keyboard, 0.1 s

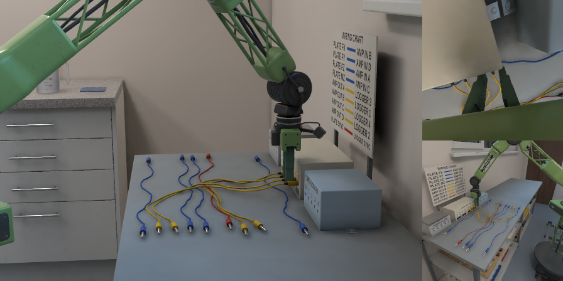R 195 485 1685, 0 100 0, 2 0 -100, 24. Base. Camera 538, 0 22 98, 100 1 0

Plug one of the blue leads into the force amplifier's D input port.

> a13 r7 s7 e5
